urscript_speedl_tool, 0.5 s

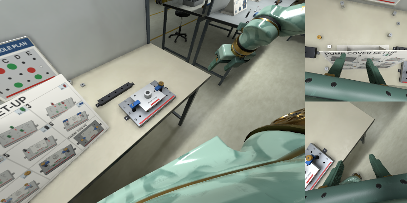R 290 320 422, -3 92 39, 100 1 5, 64. L -498 190 84, -22 94 27, 78 1 62, 51. Base. Camera 1390, 0 80 59, 100 0 0

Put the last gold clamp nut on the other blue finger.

speedl(in_tool([0.000, 0.000, 0.000, 0.00, 0.00, 0.00]), a=5) # right
rq_move(107) # right
speedl(in_tool([0.005, -0.063, 0.011, 0.03, 0.00, -0.07]), a=5) # left
rq_move(136) # left
set_base([0.000, -0.001, -0.002])
